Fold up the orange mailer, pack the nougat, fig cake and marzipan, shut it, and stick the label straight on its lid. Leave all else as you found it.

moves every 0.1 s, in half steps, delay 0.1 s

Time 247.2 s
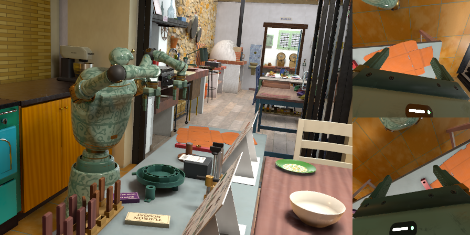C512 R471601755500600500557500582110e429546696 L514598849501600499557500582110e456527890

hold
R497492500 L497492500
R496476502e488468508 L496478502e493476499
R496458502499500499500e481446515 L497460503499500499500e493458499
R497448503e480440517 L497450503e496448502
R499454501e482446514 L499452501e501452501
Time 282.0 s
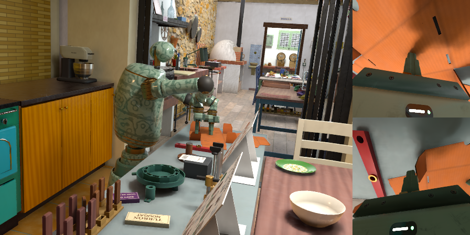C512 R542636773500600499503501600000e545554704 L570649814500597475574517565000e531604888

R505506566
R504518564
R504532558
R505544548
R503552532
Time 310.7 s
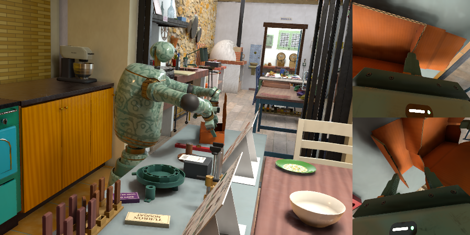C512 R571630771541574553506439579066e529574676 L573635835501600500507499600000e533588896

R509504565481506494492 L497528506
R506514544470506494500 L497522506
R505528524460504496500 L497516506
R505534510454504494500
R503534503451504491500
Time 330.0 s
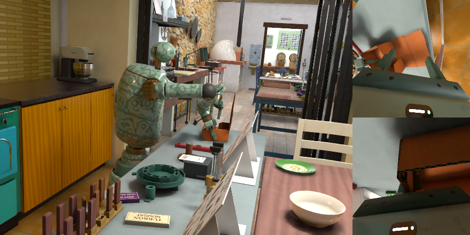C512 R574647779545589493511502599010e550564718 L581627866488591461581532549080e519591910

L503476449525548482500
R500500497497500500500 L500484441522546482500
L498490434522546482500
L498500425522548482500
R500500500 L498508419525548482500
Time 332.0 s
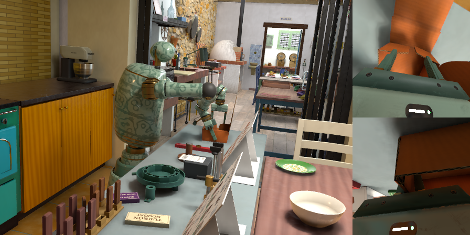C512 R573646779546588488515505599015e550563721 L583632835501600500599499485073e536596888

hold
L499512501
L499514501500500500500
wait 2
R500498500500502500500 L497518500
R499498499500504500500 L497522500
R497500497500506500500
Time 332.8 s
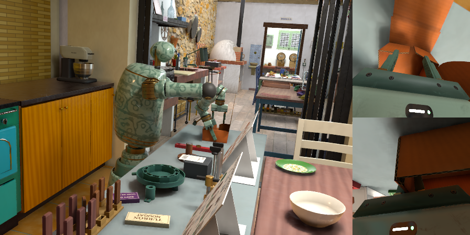C512 R573646779546588488516505599015e550563721 L583632835502600500599498485064e536596887

R497500497
hold
R500500500
L496522502500500503496
hold
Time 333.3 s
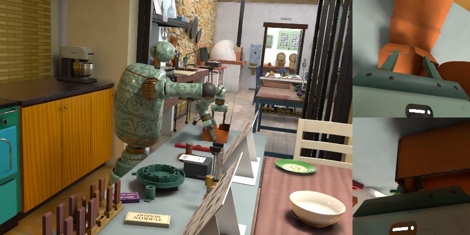C512 R573646778546588487518505598015e550563721 L583632835501600500599499485059e536596887

R500500500499502501494 L497520500500500500497
R500500500497502500500 L497522500
R501500499497500500500
hold
hold
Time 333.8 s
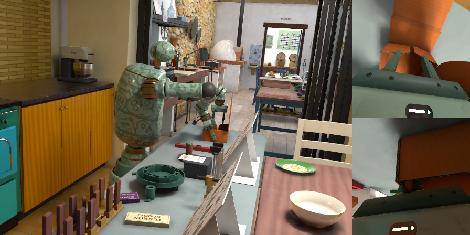C512 R573646778546588488518504598011e550563721 L583633835502600500599498485055e536597888

R501502499
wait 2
R500508497490500502500
R500514497487500502500
R500518497487502502500
R500524497487502502500e504516522
R500526497
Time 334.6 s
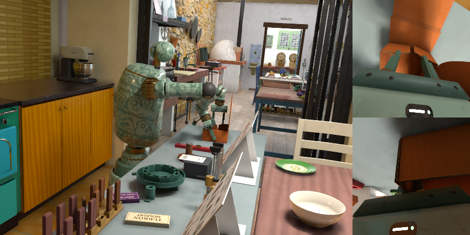C512 R573647778546588485518507598013e550564723 L583633835502600500599498485055e536597887

hold
hold
hold
hold
R500536494486502503500
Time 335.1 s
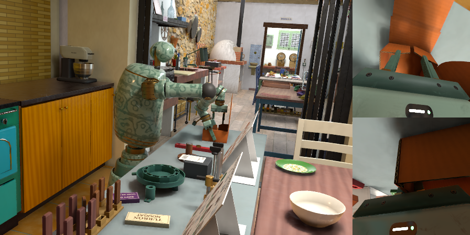C512 R573647778546588485518507598013e550564723 L583633835502600500599498485055e536597887

R500544494483502504500
R500544494483502504500
hold
hold
R500550494
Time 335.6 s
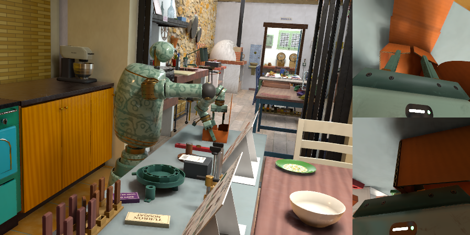C512 R572648778545588484518509598014e550565723 L583633835502600500599498485055e536597887

R500556494
R504504501500500500500 L506504503
hold
hold
hold
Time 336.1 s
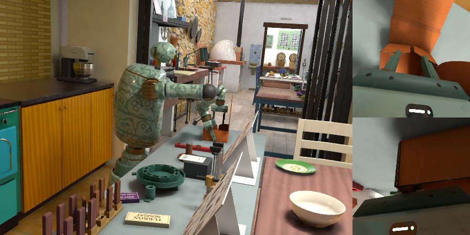C512 R573648779543589487518505598012e550565721 L584633836501600500599499485055e536596888

hold
R501502499491500498519 L499480507499496501500
L499456518496492504500
R500498497 L502456545489476509500
R499498499494500500500 L505474566481462518496
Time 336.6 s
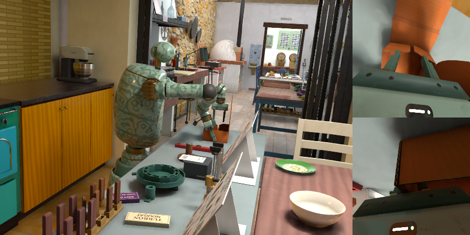C512 R573648778544589485518507598031e550564722 L584626840499600496600501493056e536591892

R500498500501500511500 L508488580475452521500
R501500501505500524500 L509496582474450522500
R500502500508502529500 L509508573476450524500e472504531
R499504499510502531500 L510518563476450524500
R499504499510502531500 L510528555477448522500
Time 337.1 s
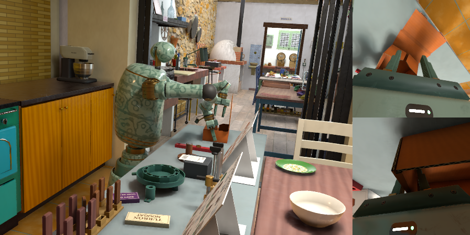C512 R573647778528595488517507598031e550566718 L587625858486595473593522530052e529590901

R500502500510502531500 L511532553475448521500
R499502499510500531500 L512534552475448521500
R499500499508500529500 L515536552475450521500
R500500500505500518500 L515540546475450521500
L515550540476450524500
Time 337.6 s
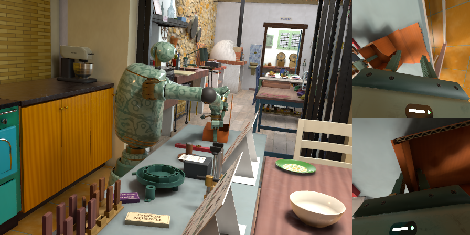C512 R573648778502600496517503599031e549569715 L590634872487583445564549559052e525593904

L516560533476448524500
R499500499 L517570526477448522500
L518574525477450519500
L519570523478452518500
L513544512486470512500
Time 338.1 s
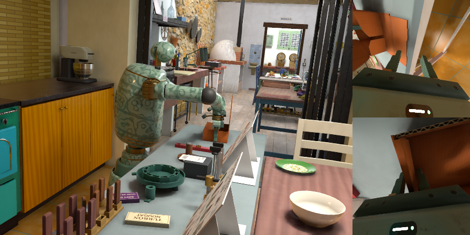C512 R573648778501600497517503599031e549569715 L595651881502566425521573565052e528599897

L504516501
L501500499500498500500
hold
hold
R499500501500500500476 L480508504501498501500
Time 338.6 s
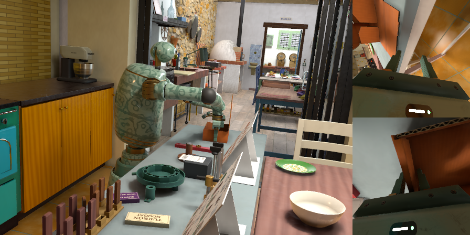C512 R573648778501600496517503599031e549569715 L596655882507562422512577563052e530600895

L462516509501494501500
L451518512500492500500
R497502500 L452516511499492499500
R491502510497496500500 L454518509499492499500
R481502524497490500500 L457516509500492500500
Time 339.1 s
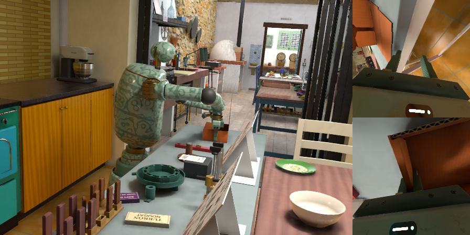C512 R573648779501600498517502599009e549570715 L587659884511563423508576564052e512606908

R476500532496486499500 L471506506
R479500529496488499500 L489492501
R487500518496492502500 L498460493
L499428489
L498412482
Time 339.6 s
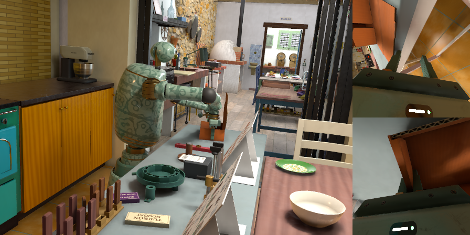C512 R569648785501600498508502600009e550570720 L582655884513563424506576564052e505603914

L497412470
R499502499 L497420459499498499500
L496432451498496496500
L494452435498494496500
L492472425498494496500
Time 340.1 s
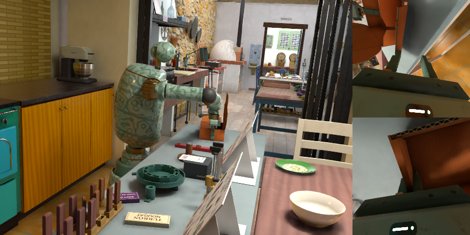C512 R568648785501600498508502600009e550570719 L581634872517563424506576565052e500596919

L495486446
hold
L500500497499500499500
hold
hold
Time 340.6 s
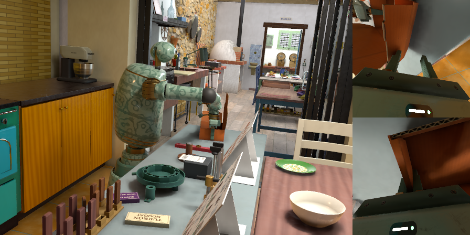C512 R568648785501600498508502600009e550570719 L580632866519562424506577564052e498596919

L493504466504494496500
L486508433507490493500
L486504420505490491500
L491498427502492491500
L493492434507492493500
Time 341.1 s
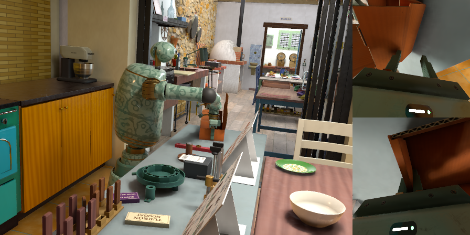C512 R568648785501600498508502600009e550570719 L578633851527563428506574567052e497597920

L494486438515494492500
L494486438531496490500
L494492438543496488500
L497510456548496489500
L500524479546496491500
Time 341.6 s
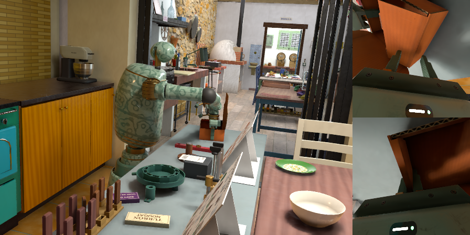C512 R568648785501600498508501600009e550570719 L577631837536576447508555583052e506597915

L501534490545498492497
L501540493545500492497
L500544497546500494500
L500544503544500494497
L497540519535500494500
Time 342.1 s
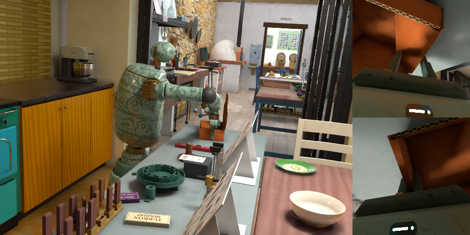C512 R568648785501600499508501600009e550570719 L577640837545589487508511599047e517601906

L493536529527502495463
L490524526521500498500
L489516512517500499500
R500498503496500499497 L492518500513502501500
L494520500510502501500
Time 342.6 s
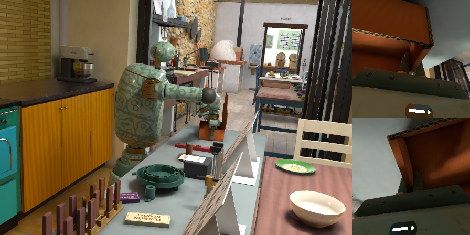C512 R568648785501600499507501600009e550570719 L576644841548587501508494600012e517603905

L494532500511500502497
L494546500513500504500
L496564502516500504500
L494572503517500505500
L494564503
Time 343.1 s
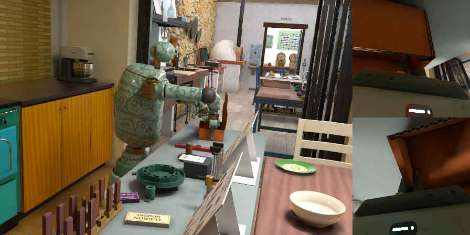C512 R568648785501600499508501600009e550570719 L576647841550587504508490599015e517605904

R504502501500500500500 L504502501500500500500
L504502501
hold
hold
L503502503510500495500
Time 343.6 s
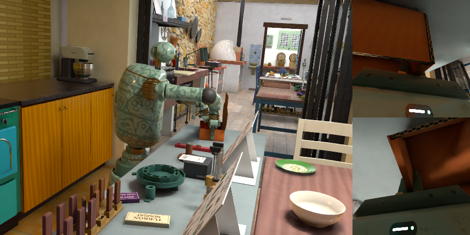C512 R568648785501600499507501600009e550570718 L576647841548588501509494599012e517604905

hold
R499502501 L502510504513500495500
R497500503499502501500 L500522506518498495500
R497500506500502503500 L499536507522498496500
R497498506500504503500 L496548507524498495500
R498498509 L496554507522496496500
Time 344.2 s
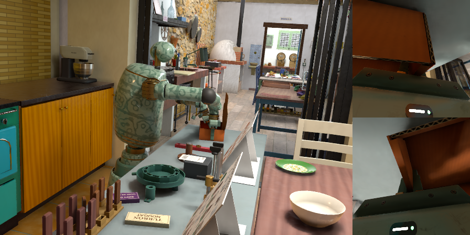C512 R568648785501600499509501600009e550570719 L576647841549587504511489599014e517605904

L496554507521494498500
hold
R504502501500500500500 L504502501500500500504
hold
L506502503506502497505
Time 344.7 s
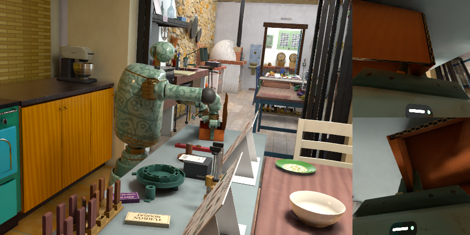C512 R568648785501600500508500600009e550570718 L576647841547588501511493599012e517604905

hold
hold
R500500500500502500540
R500490500500502500540
R499450499499500501540
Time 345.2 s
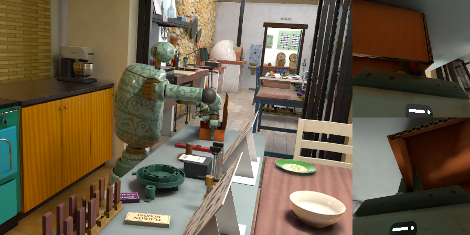C512 R568648785501600499508500600027e550570718 L576647841547588501511493599012e517604905

R495410493500500503522
R494402486
R492416476501500501500 L502504504
R491446454501506501500
R490472431500514500500
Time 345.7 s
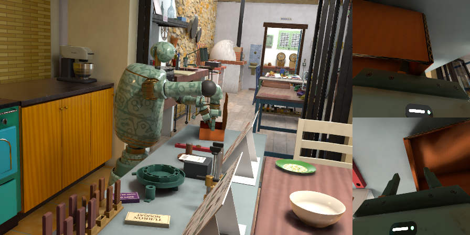C512 R567627779500600500510500600064e547557710 L576647841547588501511493599012e517604904

R487494407499518501500
R485504395499520501500
R488506392499520501500
R495508398499520501500
R518512421500520500500
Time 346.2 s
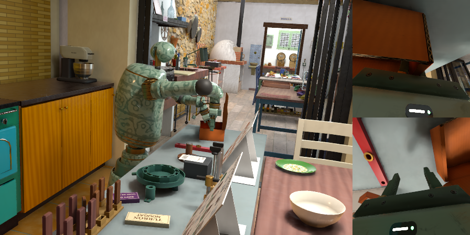C512 R564627753500600500527500596064e537556688 L576647841547588501511493599012e517604904

R541516446500520500500
R573522467499522501500
R597526477499524501500
R607528481499526499500
R607530481499524499500
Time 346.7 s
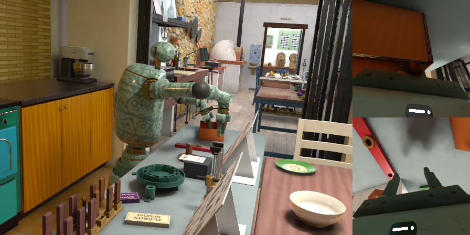C512 R584632744499600500546500589064e539560689 L576647841547588501511493599012e517604904

R605534480499514499500
R605540477
R602544477
R594542477
R562528486
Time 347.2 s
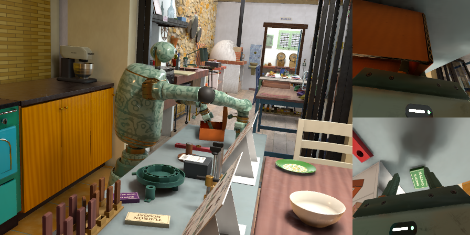C512 R608642738498600500552501585064e548570708 L576647841547588501511493599012e517604904

hold
hold
hold
hold
hold
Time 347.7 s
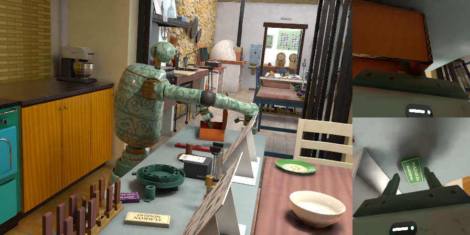C512 R614644737499600500552500586064e548572711 L576647841547588501511493599012e517604904

hold
R501498501
hold
hold
hold
R501520501500496500500
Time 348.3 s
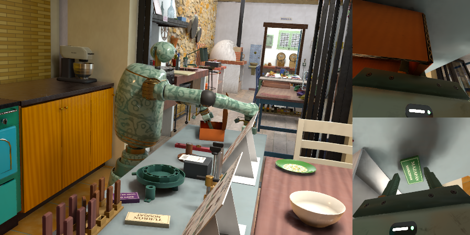C512 R614644737499600500552500586064e548572711 L576647841547588501511493599012e517604904

R504536501501494499497
R503530503
R501512501
hold
hold
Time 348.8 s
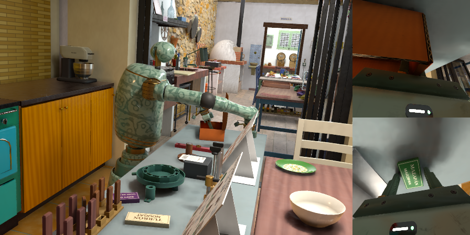C512 R614649738500600501550500587061e549576713 L576647841547588501511493599012e517604904

R500500500500500500497
hold
R500498500500498500497
hold
R500500500500500500497
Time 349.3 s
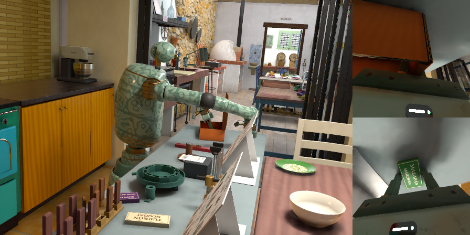C512 R615649738500600501549500587055e549576713 L576647841547588501511493599012e517604904

hold
R500500500500500500497
hold
R499498501500500500497
hold
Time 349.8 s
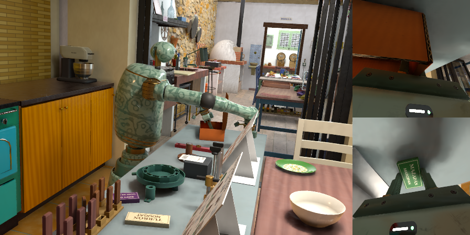C512 R615649738500600501549500587048e549576713 L576647841547588501511493599012e517604904

hold
R492470500
R480442504
R455438511
R429454516
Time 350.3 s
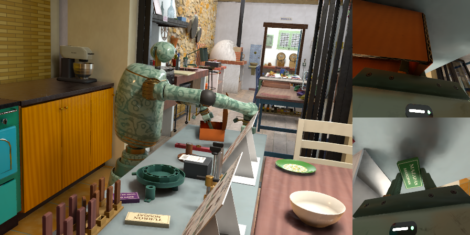C512 R610641739500600500549500587048e547569706 L576647841547588501511493599012e517604904

R410462518
R402462519
R398464520501494501500
R396466519501484501500
R396468516500480503500
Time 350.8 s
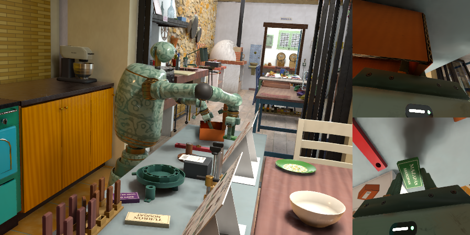C512 R582630744501600500543499590048e539559689 L576647841547588501511493599012e517604904

R397470518500478503500
R408474524500478503500
R425478535499480501500
R454484556499484501500
R481490577501486501500
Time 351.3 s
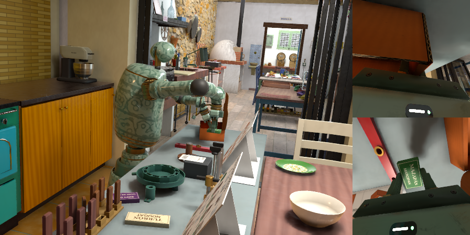C512 R564625752501600500528500596048e536555686 L576647841547588501511493599012e517604904

R497494595501488501500
R506496603500488500500
R509496609500488500500
R508498610501486501500
R509498609501486501500
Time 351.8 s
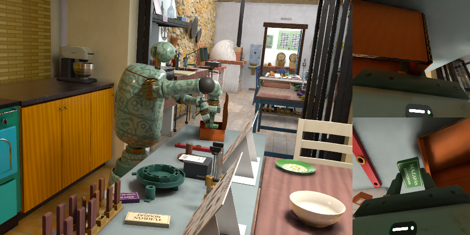C512 R565624778500600500517500599048e547554709 L576647841548588501511493599012e517604904

R511498607501488499500
R509502597501488499500
R509510582501490499500
R511532550501494499500
R512552522e505544527
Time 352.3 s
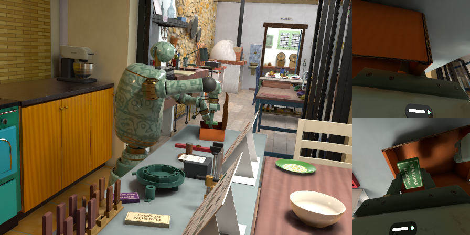C512 R567627801500600500508500600048e550557732 L576647841547588501511493599012e517604904

R510540507501498499500
hold
hold
hold
hold
hold
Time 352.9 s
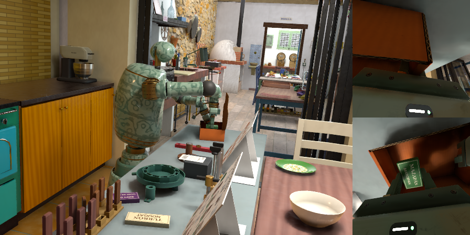C512 R568632802500600500507500600048e550562733 L576647841547588501511493599012e517604904

R501526499
R501554499
R501568499
R501562499
R500546500
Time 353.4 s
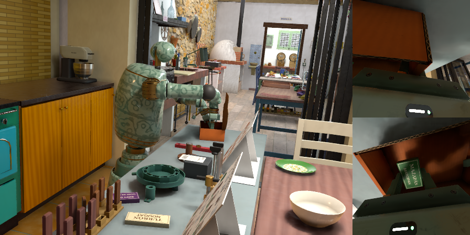C512 R569645801500600500507500600048e551569734 L576647841548588501511493599012e517604904

R500528500
R499512501
R500504500500500500514
hold
hold
